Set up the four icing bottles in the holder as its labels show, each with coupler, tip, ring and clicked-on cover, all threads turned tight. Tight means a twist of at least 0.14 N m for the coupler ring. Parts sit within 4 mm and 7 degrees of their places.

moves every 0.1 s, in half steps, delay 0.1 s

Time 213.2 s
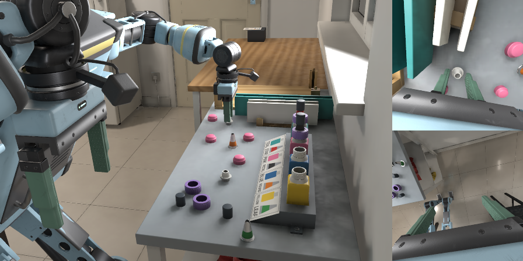C524 R462564349500600500476500403110e413538298 L523624547500600500475500403036e457550581

L500502500
L498502499500500500477
hold
L500500500
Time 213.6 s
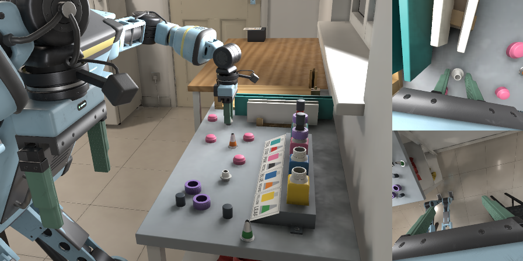C524 R462564349500600500476500403110e413538298 L523625547500600500474500403028e457550581

hold
L501496498
L504478489
L508460473500500500492
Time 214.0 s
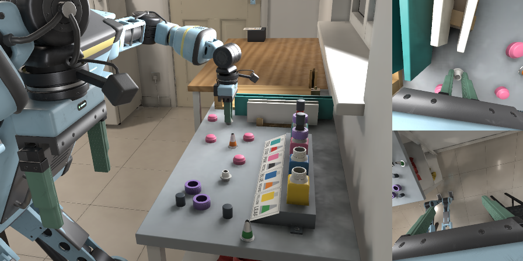C524 R462564349500600500476500403110e413538298 L523624547500600500475500403019e457550581

L519454443
L528458416
L532462403e570496469
L530466402e574488462
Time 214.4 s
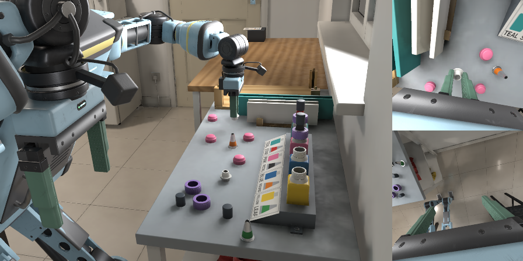C524 R462564349500600500476500403110e413538298 L528615533500600500474500403019e464551578

L530468402e574492456
L530470401e577496448
L532470401e574492443
L532472401e571490438
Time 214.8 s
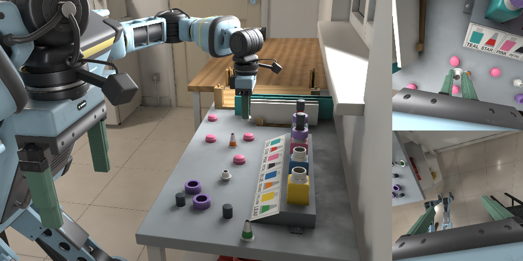C524 R462564349500600500476500403110e413538298 L535608511499600500474500403019e480549569

L530470401e569490431
L530470401e563492429
L532470401e558488426
L532472401e554482420
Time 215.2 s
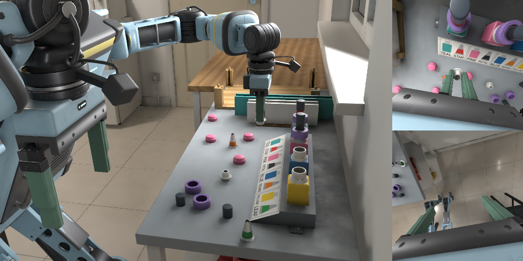C524 R462564349500600500476500403110e413538298 L542601490500600500475500403019e496547554

L532470401
L530472402
L530474401
L531478399
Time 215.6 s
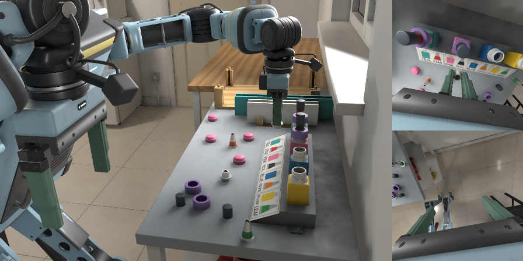C524 R462564349500600500476500403110e413538298 L549595468499600500475500403019e507543535

L530490402
L529502411
L521516439e512502433
L509524469e506504466
